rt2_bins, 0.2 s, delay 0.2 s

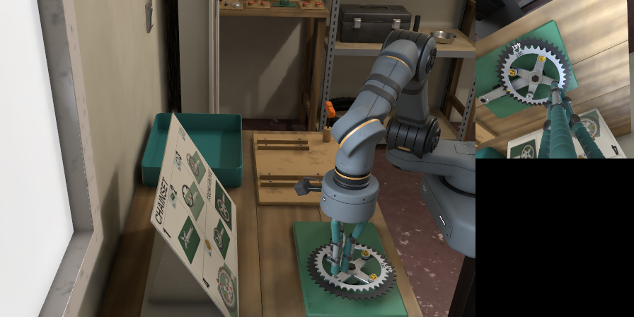R 428 281 87, 0 -1 -100, -31 95 -1, 7. Base. Camera 652 1112 799, -2 -87 -49, -100 1 2

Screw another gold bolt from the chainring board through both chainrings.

0 128 128 127 128 128 128 255 128 128 128
